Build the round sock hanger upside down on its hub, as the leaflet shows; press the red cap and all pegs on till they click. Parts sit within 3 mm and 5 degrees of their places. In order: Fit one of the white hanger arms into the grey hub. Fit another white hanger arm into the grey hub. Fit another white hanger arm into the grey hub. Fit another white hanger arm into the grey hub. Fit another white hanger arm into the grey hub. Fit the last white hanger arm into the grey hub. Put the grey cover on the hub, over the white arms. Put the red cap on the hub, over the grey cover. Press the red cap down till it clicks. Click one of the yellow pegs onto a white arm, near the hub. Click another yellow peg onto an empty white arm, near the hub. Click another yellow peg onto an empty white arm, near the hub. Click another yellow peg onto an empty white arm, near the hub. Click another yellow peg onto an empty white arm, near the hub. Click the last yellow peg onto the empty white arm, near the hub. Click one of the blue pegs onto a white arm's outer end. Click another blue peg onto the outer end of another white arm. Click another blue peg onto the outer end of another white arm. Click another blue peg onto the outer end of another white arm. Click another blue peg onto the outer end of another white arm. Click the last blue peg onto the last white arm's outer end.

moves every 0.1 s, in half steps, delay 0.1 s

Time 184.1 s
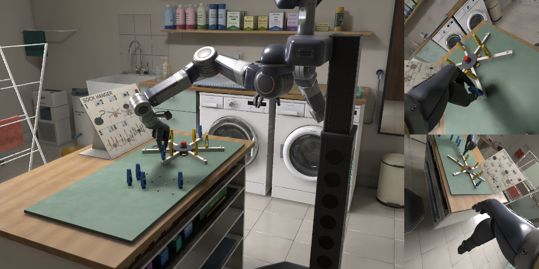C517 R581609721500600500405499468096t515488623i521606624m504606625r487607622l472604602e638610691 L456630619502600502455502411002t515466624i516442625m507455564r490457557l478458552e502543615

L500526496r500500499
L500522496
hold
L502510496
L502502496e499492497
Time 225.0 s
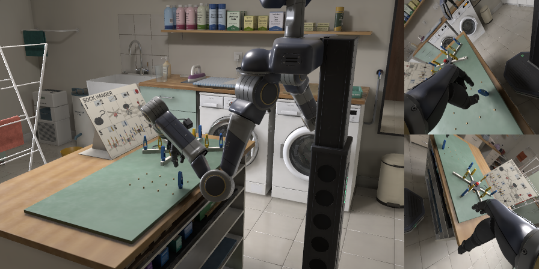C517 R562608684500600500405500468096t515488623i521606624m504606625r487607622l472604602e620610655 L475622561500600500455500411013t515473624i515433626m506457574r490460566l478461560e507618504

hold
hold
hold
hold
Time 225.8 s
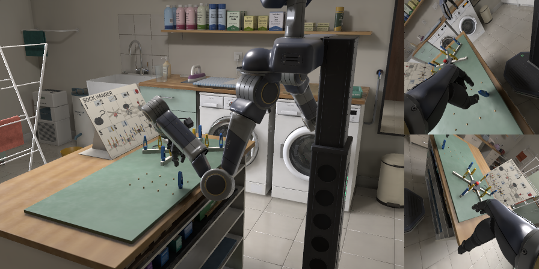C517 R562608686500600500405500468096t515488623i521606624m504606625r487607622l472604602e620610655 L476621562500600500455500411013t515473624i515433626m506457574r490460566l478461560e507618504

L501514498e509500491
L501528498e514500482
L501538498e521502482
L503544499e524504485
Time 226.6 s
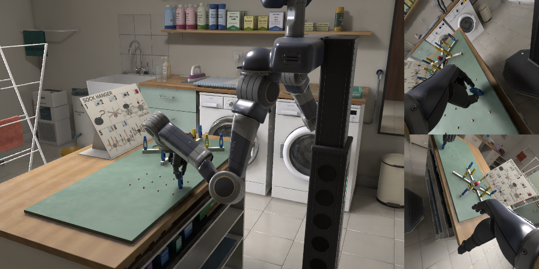C517 R563609686500600500405500468096t515488623i521606624m504606625r487607622l472604602e620610655 L476634562500600500455500411007t515470624i515438626m506457574r490460566l478461560e513618499

L501502498t500496500i501506500e501500498
Lt500496500i500502500
Lt500497499i500502499
Lt501493498i501507497m500500498r500500498l501500498
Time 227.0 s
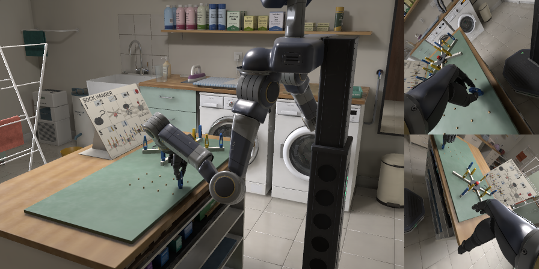C517 R563609686500600500405500468096t515488623i521606624m504606625r487607622l472604602e620610655 L476635562500600500455500411003t515467625i516442626m506457574r490460566l478461560e514618499

Lt501490497i502511496m500500497r500500497
L501498498t501491497i502510496m500500497l501499497
L501486498500498500500t501490497i502510497m500500497r500500497e489490487
L503472504500496500500t501491497i501508497m500500497r500500497l501500498e476478473
L510452519500490500500t501492498i501507498m500500497r500500497l500500498e462468466
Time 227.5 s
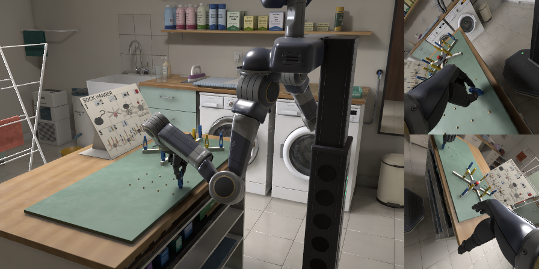C517 R563609686500600500405500468096t515488623i521606624m504606625r487607622l472604602e620610655 L476633562500600500456500410002t515467624i516443625m506456570r490460562l479460556e511616496

L518438539500480500500m500500497r500500497l500500498e457472484
L527448569500466500500m500500497l500500498e467492514
L536468594500454500500m500500497r500499497l500499498e477508538
L543484607500446500500t501493498m500500497l500499498e482514551
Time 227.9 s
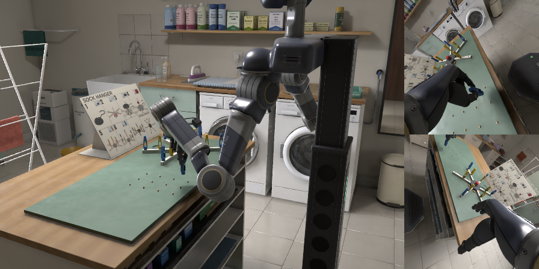C517 R562608686500600500405500468096t515488623i521606624m504606625r487607622l472604602e620610655 L480623571500600499470499405002t515467624i516443625m506456567r490460560l479460554e504612495

L543494609502444501500e479514561
L545500610502444501500
L543500611502442501500m500499500r499498499
L542500609500444500500
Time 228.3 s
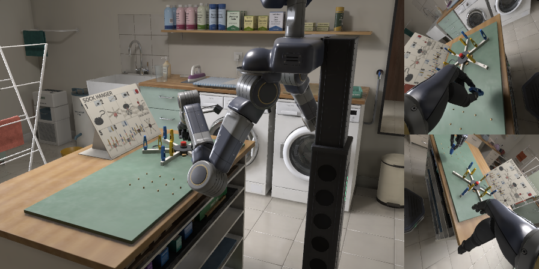C517 R563609686500600500405500468096t515488623i521606624m504606625r487607622l472604602e620610655 L489621596500600499511499401002t515467624i516443625m506456564r490459557l478459552e498615509

L539504600500448500500
L531514578502458501500
L522526553502470501500
L511526526501484503500
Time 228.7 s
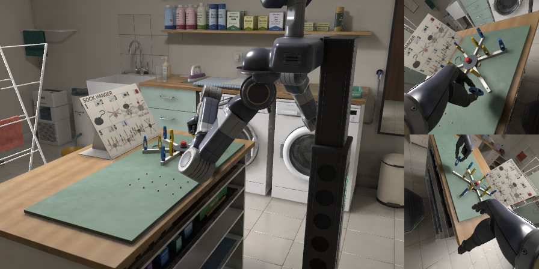C517 R563609686500600500405500468096t515488623i521606624m504606625r487607622l472604602e620610655 L497622617501600499547498411003t515467624i516443625m506455564r490457557l478459552e491613531

L503522506
L501512498
hold
hold
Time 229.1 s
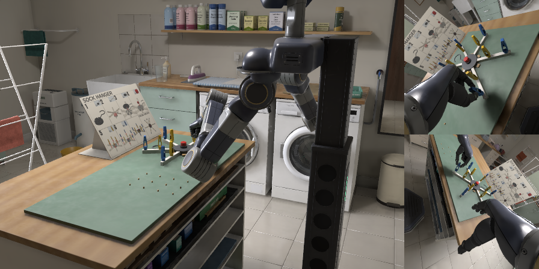C517 R563609686500600500405500468096t515488623i521606624m504606625r487607622l472604602e620610655 L498627621500600499553499415003t515467624i516443625m506455564r490457557l478459552e493614533

hold
hold
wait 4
L500500496
hold
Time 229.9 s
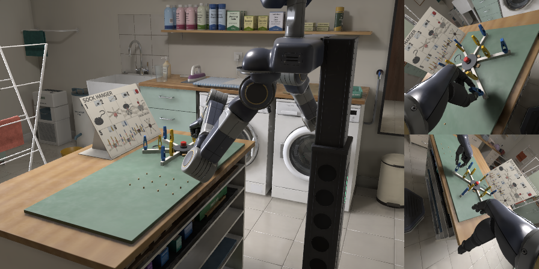C517 R563609686500600500405500468096t515488623i521606624m504606625r487607622l472604602e620610655 L498627621500600499553499415003t515467624i516443625m506455564r490457557l478459552e493614533

hold
L499498497
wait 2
L501500498500496500500
L501502498500494500500
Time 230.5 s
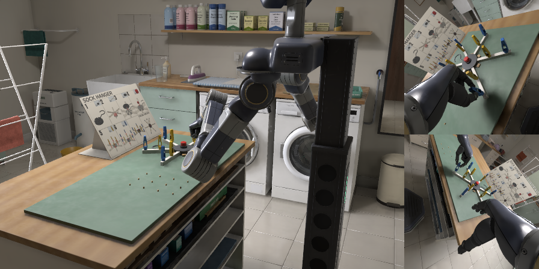C517 R563609686500600500405500468096t515488623i521606624m504606625r487607622l472604602e620610655 L498627621500600499553499415003t515467624i516443625m506455564r490457557l478459552e494614533

L501504498e498498499
L501504498e497498496
L499504497e500500496
L499506497e502502496
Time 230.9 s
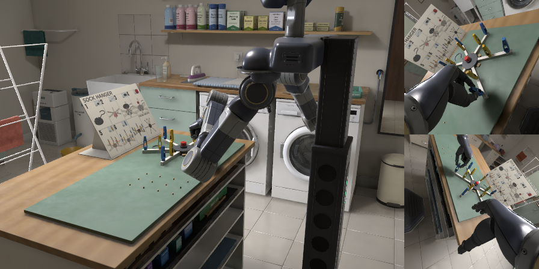C517 R563609686500600500405500468096t515488623i521606624m504606625r487607622l472604602e620610655 L498628621500600499555499416003t515467624i516443625m506455564r490457557l478459552e493614533

L499506497
L501506498
hold
hold
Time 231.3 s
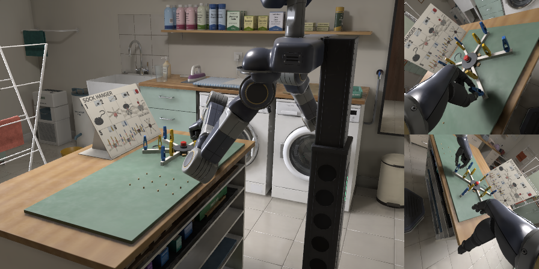C517 R563609686500600500405500468096t515488623i521606624m504606625r487607622l472604602e620610655 L498629621500600499555499416003t515467624i516443625m506455564r490457557l478459552e494614532

hold
L502508496t502490497i501511496
L502516496t502488497i501512496m500500499l500499499
L502522496
L500524496i502512496
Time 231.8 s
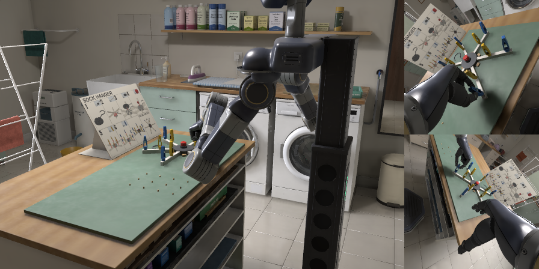C517 R563609686500600500405500468096t515488623i521606624m504606625r487607622l472604602e620610655 L498630621500600499555499416003t516466624i516443625m506455564r490457557l478459552e495615532

L499522497m500500499r500500499
L501514498
L502508496t501487496
L502502496
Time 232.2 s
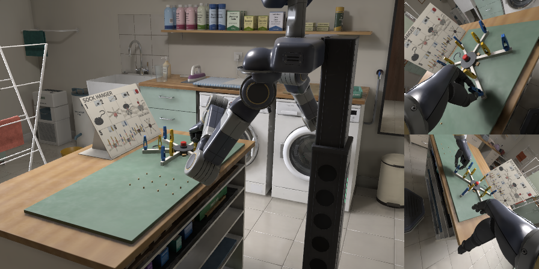C517 R563609686500600500405499468096t515488623i521606624m504606625r487607622l472604602e620610655 L498631621500600500555500416003t516467624i516443625m506455563r490457556l478458551e495616531

L501500498
hold
hold
L502498496500498500500
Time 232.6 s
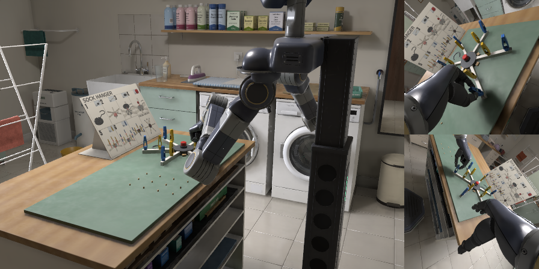C517 R563609686500600500405500468096t515488623i521606624m504606625r487607622l472604602e620610655 L498631621500600499555499416003t515466624i516443625m506455563r490457556l478458551e495615532

L503496499
L504496500502496501500t501488497
L504496500
L504498497500498500500
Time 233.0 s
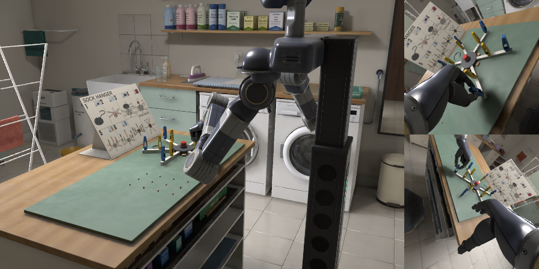C517 R563609686500600500405500468096t515488623i521606624m504606625r487607622l472604602e620610655 L498630622500600499556499417003t515466624i516443625m506455563r490457556l478458551e495615533

hold
L501502498
L501504498
hold
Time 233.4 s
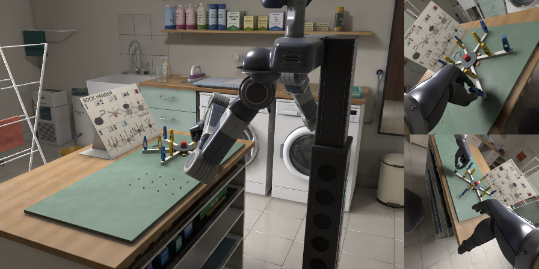C517 R563609686500600500405500468096t515488623i521606624m504606625r487607622l472604602e620610655 L498630622500600499557499418003t515466625i516443625m506455563r490457556l478458551e495615533

hold
L501502498t501492497i502508497
L501504498t500497499i500503499
L501502498t500501500i500499500
L502498496t500501500
L502486496t500502500i500497500
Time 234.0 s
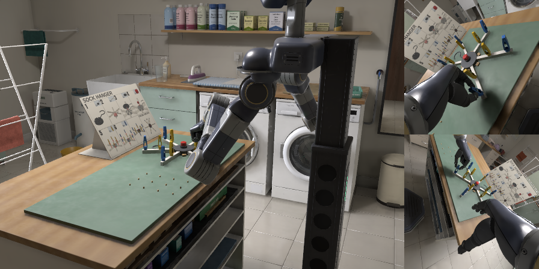C517 R563609686500600500405500468096t515488623i521606624m504606625r487607622l472604602e620610655 L498630622500600499557499418005t515468625i516442625m506455563r490457556l478458551e495615533

L498470499t500503500i499497500
L484450505t500506500i499493500m500500502r500501502l500501501e464472524
L465436511t500504500m500503504r501503503l500500503
L437446521500502500500t500502500m500500505r500502506l500501503
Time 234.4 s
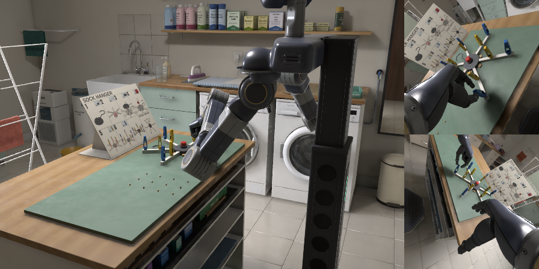C517 R563609686500600500405500468096t515488623i521606624m504606625r487607622l472604602e620610655 L496622623500600499557499418011t515472625i515437625m507455564r490458557l478459552e489610538

L413468531i500498500m500500504r500501504l501502506
L394484536503502499500m500500507r500500503
L386494539503502499500r500500502l500500503e468464508
L383498540502502501500m500500505r500500502l500500502e468460513
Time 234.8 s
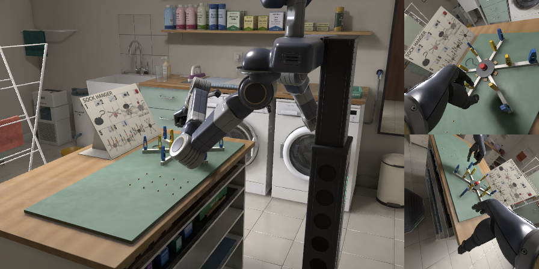C517 R563609686500600500405500468096t515488623i521606624m504606625r487607622l472604602e620610655 L476616630501600499556499417013t515473625i515434626m507457571r490460562l478461558e482602541

L383500540502502501500r500500502e473460522
L385500541502502501500r500500502e476458528
L385500541r500500502l501500501e478454533
L392508537503502504500e485456537
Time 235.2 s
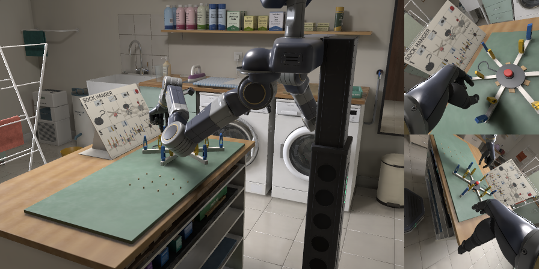C517 R563609686500600500405500468096t515488623i521606624m504606625r487607622l472604602e620610655 L453616639501600499554498416013t515473625i515434626m507457574r490460564l478461559e477595545

L406514531r500500501
L431514522
L459510512502502501500
L482504504
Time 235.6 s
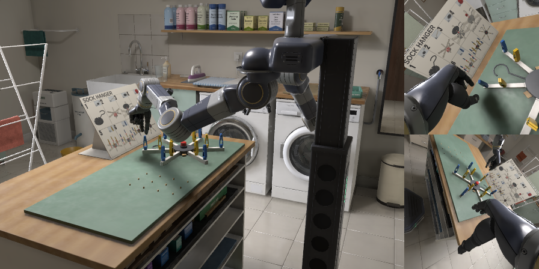C517 R563609686500600500405500468096t515488623i521606624m504606625r487607622l472604602e620610655 L433618646501600499553499416013t515473625i515434626m507456574r490460566l479461560e475586554

hold
hold
L500500496
hold
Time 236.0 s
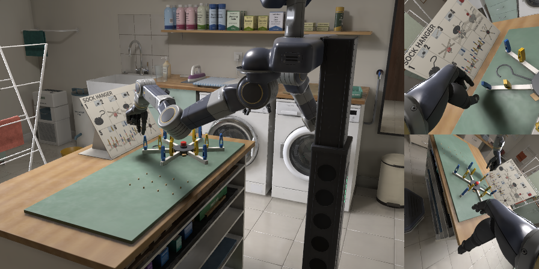C517 R563609686500600500405500468096t515488623i521606624m504606625r487607622l472604602e620610655 L430619647501600500553500415013t515473625i515434626m507456574r490460566l479461560e475585555

B500493500
B500482500
B501470500
L507500508499500502500 B501460500
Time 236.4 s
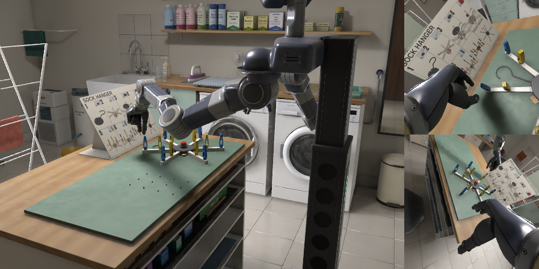C517 R564608689500600500405500468096t515488623i521606624m504606625r487607622l472604602e622610658 L432619650501600501553500415013t515473625i515434626m507456574r490460566l479461560e476585558

L507500508 B501451500
B501447500
B502446500
B501447500
